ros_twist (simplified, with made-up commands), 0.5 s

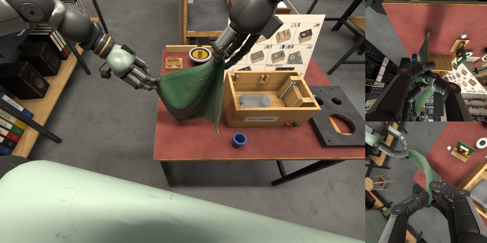R 473 9 1155, -6 39 -92, 77 -56 -29, 0, tips 0 -3 143, 23 18 146, 0 13 149, -23 17 147. L 466 196 1040, 12 -66 -74, 98 17 0, 0, tips 0 4 144, 23 8 141, 0 -12 149, -23 7 142. Base. Camera 121 18 1404, 52 12 -85, 23 -97 0

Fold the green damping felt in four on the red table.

right_twist: {linear: {x: -0.025, y: -0.035, z: -0.040}, angular: {x: 0.11, y: -0.14, z: 0.33}}
right_gripper: {position: 0.000}
right_thumb: {thumb_x: 0.000, thumb_y: 0.000, thumb_z: 0.000}
right_index: {index_x: 0.000, index_y: 0.000, index_z: 0.000}
right_middle: {middle_x: 0.000, middle_y: 0.000, middle_z: 0.000}
right_ring: {ring_x: 0.000, ring_y: 0.000, ring_z: 0.000}
left_twist: {linear: {x: -0.053, y: 0.011, z: 0.046}, angular: {x: 0.47, y: 0.08, z: -0.01}}
left_gripper: {position: 0.000}
left_thumb: {thumb_x: 0.000, thumb_y: 0.000, thumb_z: 0.000}
left_index: {index_x: 0.000, index_y: 0.000, index_z: 0.000}
left_middle: {middle_x: 0.000, middle_y: 0.000, middle_z: 0.000}
left_ring: {ring_x: 0.000, ring_y: 0.000, ring_z: 0.000}
cmd_vel: {linear: {x: 0.000, y: 0.000}, angular: {z: 0.000}}
